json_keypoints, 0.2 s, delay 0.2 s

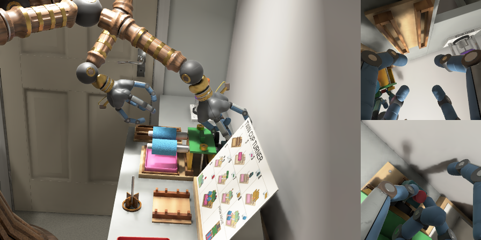R 914 -13 141, 57 0 -82, 0 -100 -1, 19, tips 0 -20 179, 77 0 180, 1 19 180, 26 0 113. L 608 199 129, 82 19 -54, -40 86 -31, 76, tips 0 48 178, 48 0 178, 0 -48 178, -47 0 179. Base. Camera 635 -1332 826, 7 90 -43, 100 -3 9
{"right": {"points": [845.4, -13.3, 239.9, 913.9, 6.7, 141.5, 913.8, -32.5, 141.2], "thumb": [0.0, -19.7, 179.0], "index": [77.3, 0.0, 180.4], "middle": [0.8, 19.0, 179.8], "ring": [25.7, 0.0, 113.2]}, "left": {"points": [509.9, 175.9, 194.2, 588.7, 240.0, 114.2, 627.4, 157.2, 143.6], "thumb": [0.0, 47.7, 178.5], "index": [48.0, 0.5, 178.3], "middle": [0.3, -48.0, 178.4], "ring": [-47.4, -0.1, 178.9]}, "base": [0.0, 0.0, 0.000]}

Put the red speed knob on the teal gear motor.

{"right": {"points": [845.1, -10.5, 229.5, 913.7, 0.7, 131.0, 913.6, -23.6, 131.2], "thumb": [0.0, -9.3, 173.8], "index": [77.4, 0.0, 180.4], "middle": [0.4, 6.3, 173.1], "ring": [25.6, 0.0, 113.1]}, "left": {"points": [510.1, 175.9, 194.0, 588.8, 240.1, 114.0, 627.5, 157.1, 143.4], "thumb": [0.0, 47.0, 178.2], "index": [48.1, 0.5, 178.2], "middle": [0.3, -48.1, 178.4], "ring": [-47.9, -0.1, 178.5]}, "base": [0.0, 0.1, 0.000]}
